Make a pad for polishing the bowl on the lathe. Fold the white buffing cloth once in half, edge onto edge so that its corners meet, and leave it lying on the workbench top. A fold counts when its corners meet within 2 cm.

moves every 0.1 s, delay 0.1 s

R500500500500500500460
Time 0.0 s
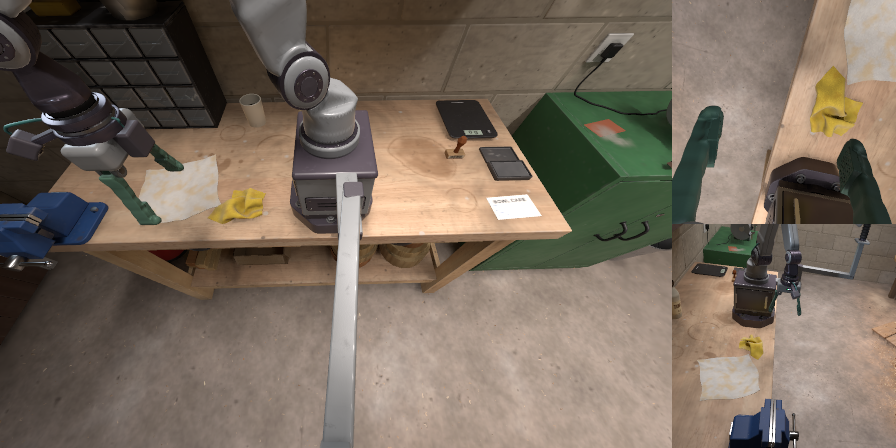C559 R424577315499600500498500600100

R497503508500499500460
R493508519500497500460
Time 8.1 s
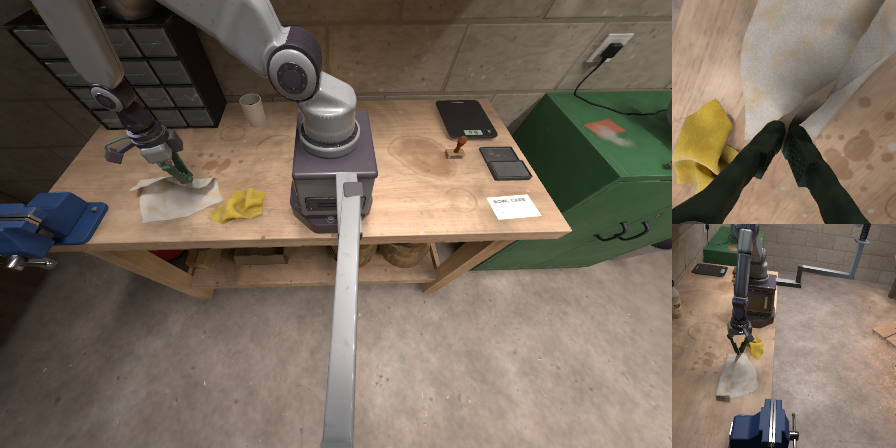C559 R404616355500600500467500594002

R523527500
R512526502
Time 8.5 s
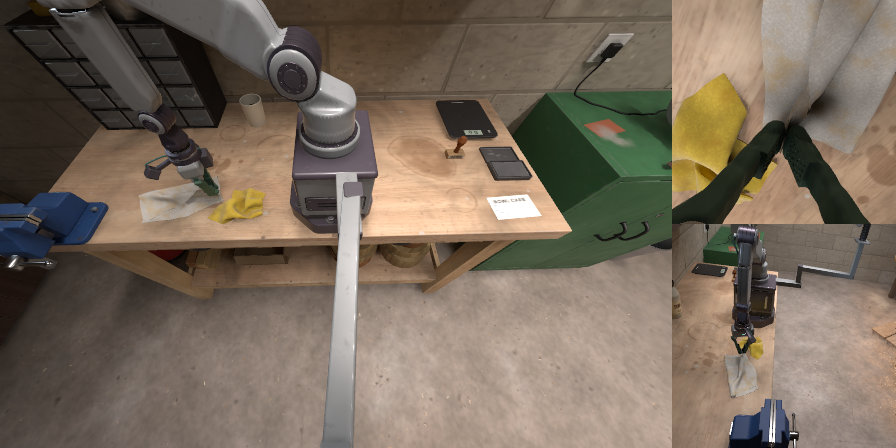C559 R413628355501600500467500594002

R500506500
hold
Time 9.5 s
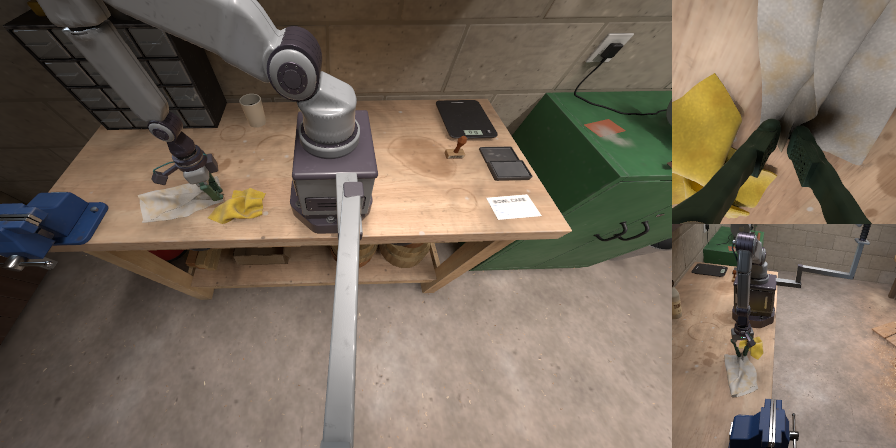C559 R413630355500600500466500594016

R504499488
R504502489
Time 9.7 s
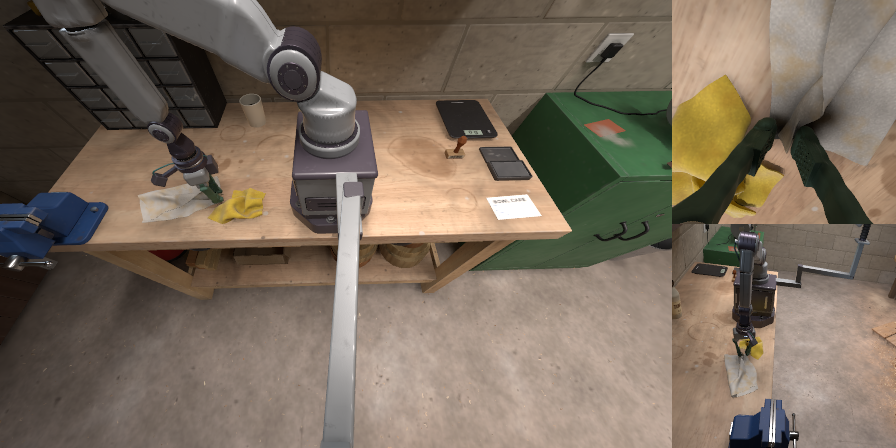C559 R414629352500600500467500594016

R503504493
R502502497
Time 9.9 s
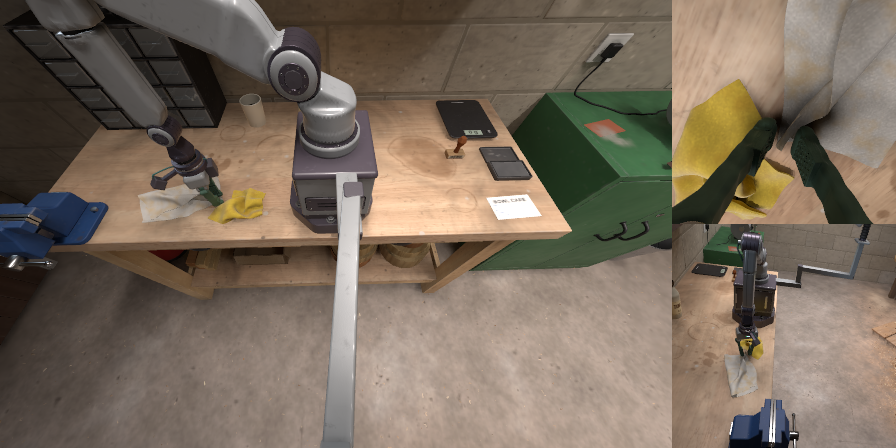C559 R414630350500600500467500594016

R500489499
R499472499500500500540
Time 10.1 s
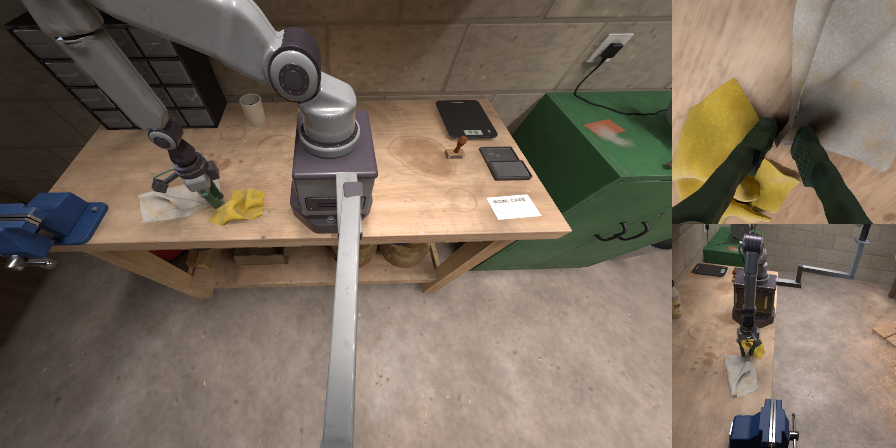C559 R415630349500600500467500594016

R499457499500500500540
R499449498500500500540
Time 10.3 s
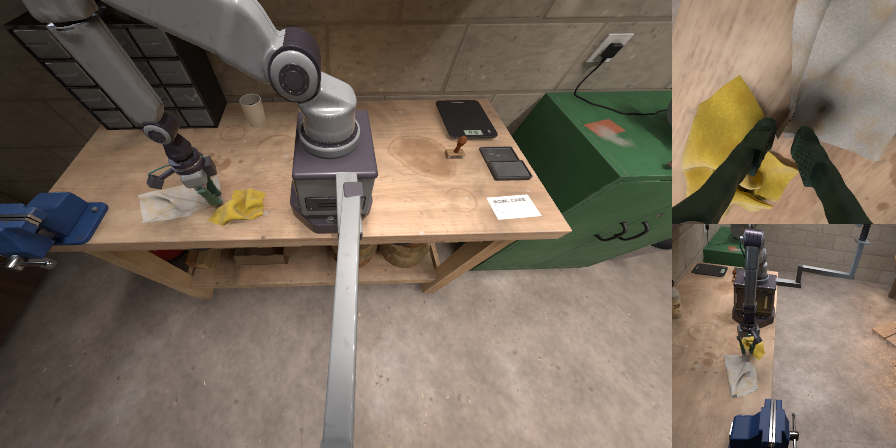C559 R414619349500600500467500594033

R498446496500500500540
R497448495500500500540
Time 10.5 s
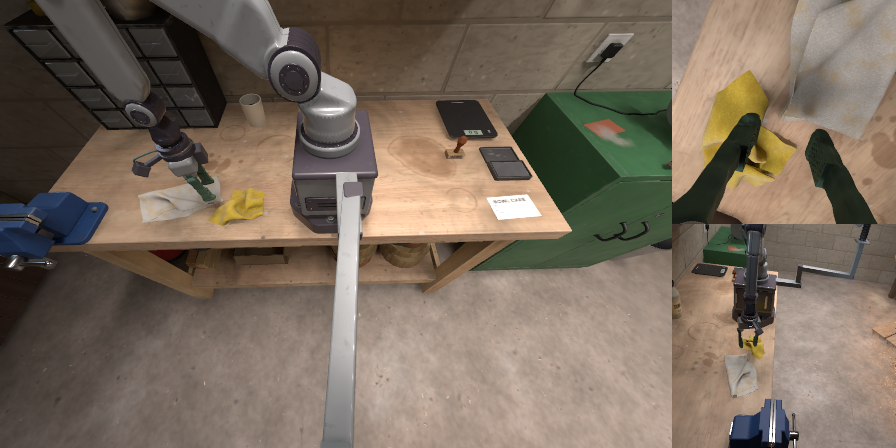C559 R414611349499600500467500594063

R497457495500500499529
R497468495
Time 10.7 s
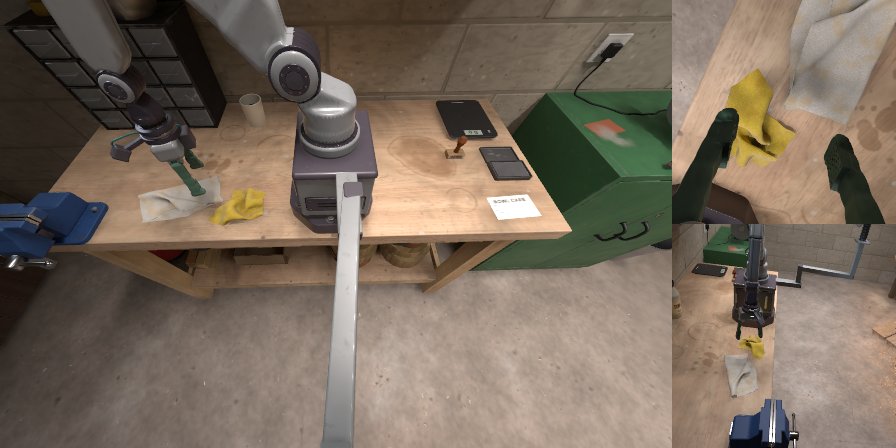C559 R413600348499600500467499594095

R498482497
hold
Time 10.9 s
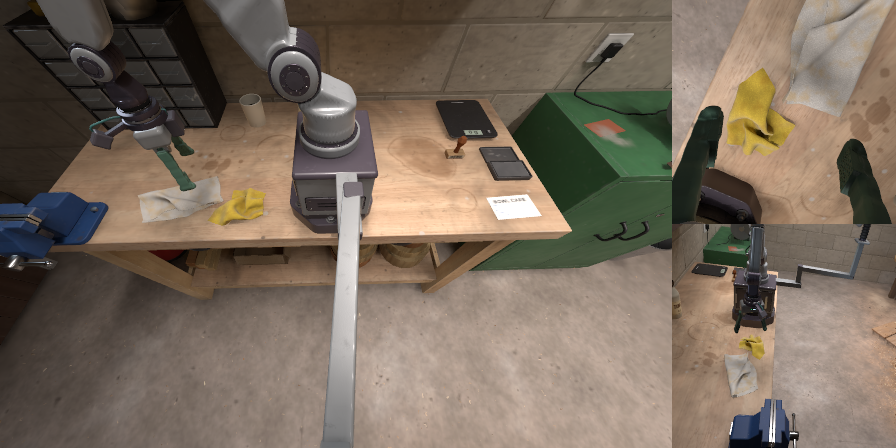C559 R413594347500600500467500594100

hold
hold
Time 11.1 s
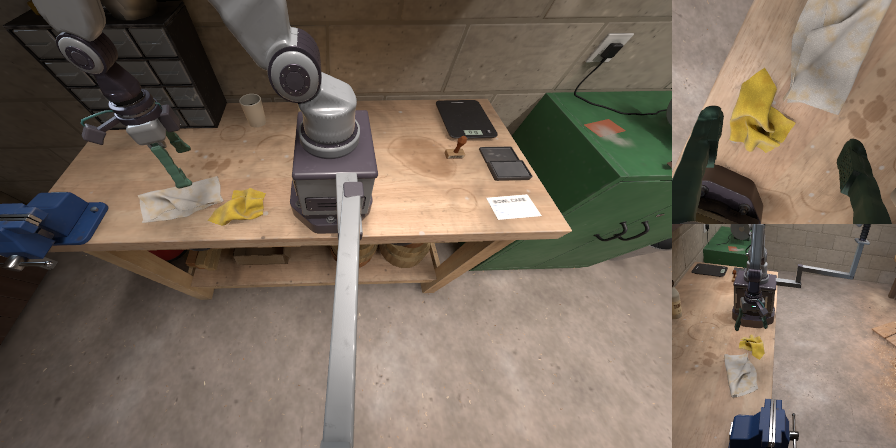C559 R413593347500600500467500594100

hold
R500500500
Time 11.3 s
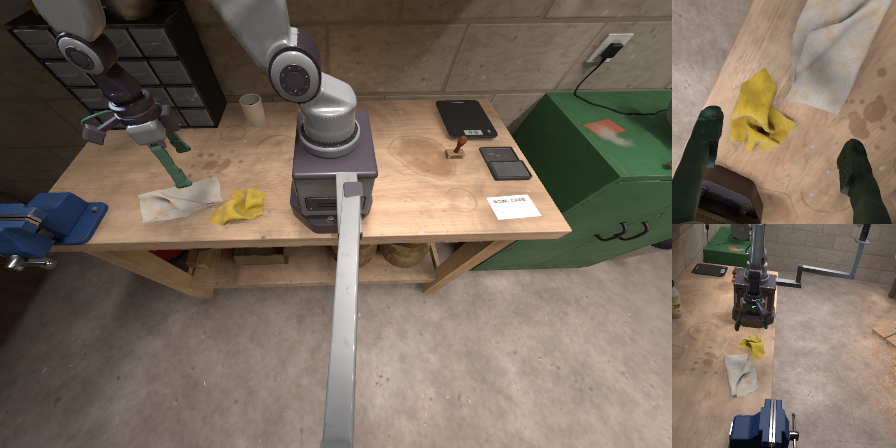C559 R413593347500600500467500594100

hold
hold
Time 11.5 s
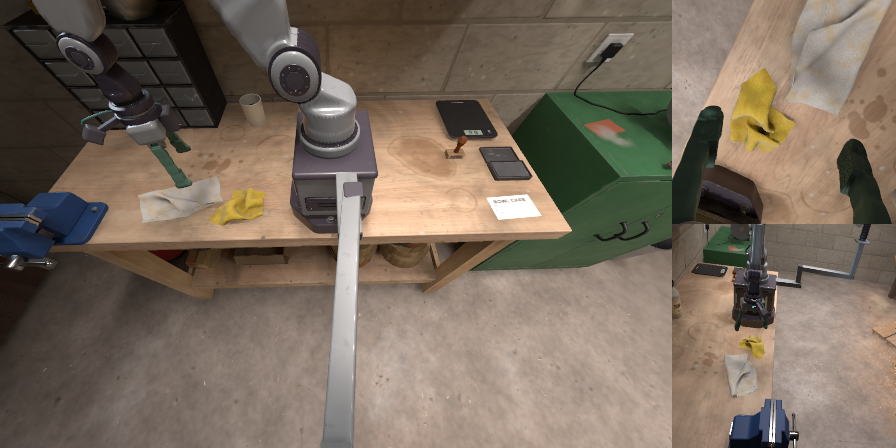C559 R413593347500600500467500594100

hold
hold
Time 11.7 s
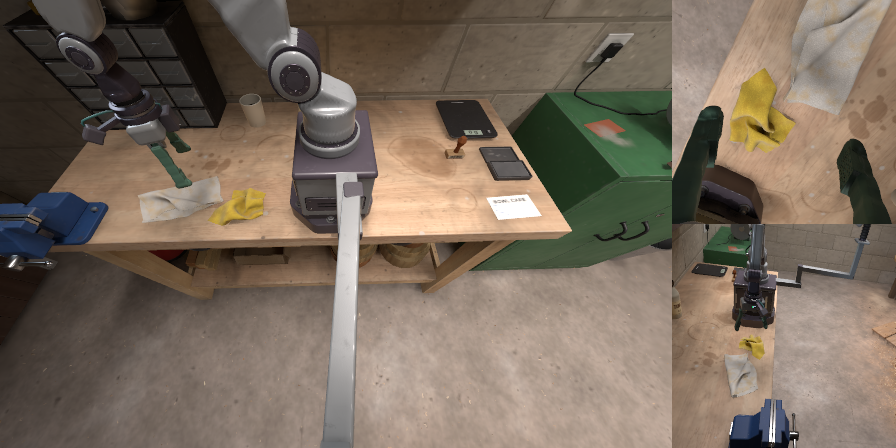C559 R413593347500600500467500594100

hold
hold
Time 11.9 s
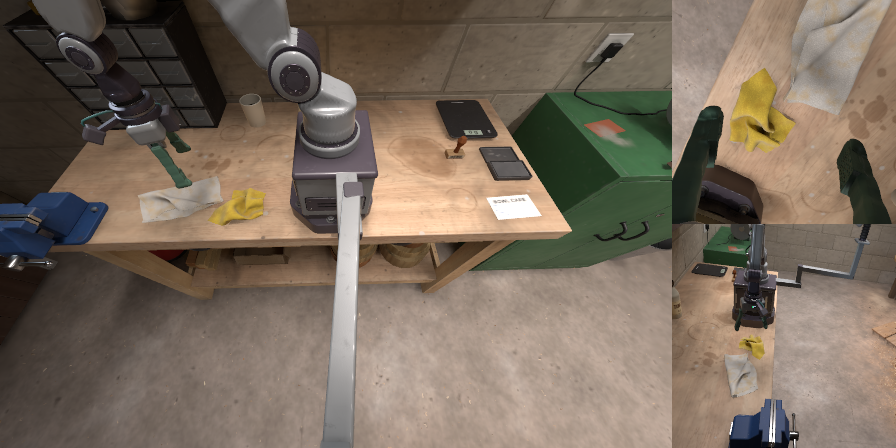C559 R413593347500600500467500594100

done
